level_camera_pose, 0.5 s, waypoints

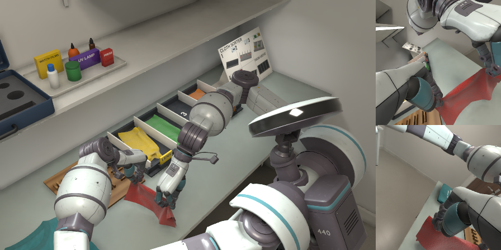R -39 974 764, -6 100 -6, -66 -9 -74, 0, tips 19 49 152, 32 55 152, 5 63 156. L -164 976 884, 6 100 6, -66 9 -74, 0, tips 18 -46 154, 26 -64 155, 6 -60 154. Base. Camera 1131, 1 63 78, 100 -2 0
R490743441494600494434491426000t500500500i500500500m500500500 L459744471506600506434509426000t500500500i500500500m500500500 B500500500

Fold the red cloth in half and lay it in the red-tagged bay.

R490741441494600494434491426000t505524491i496489494m502489494 L459742471506600507434509426000t506471488i503521491m500508495
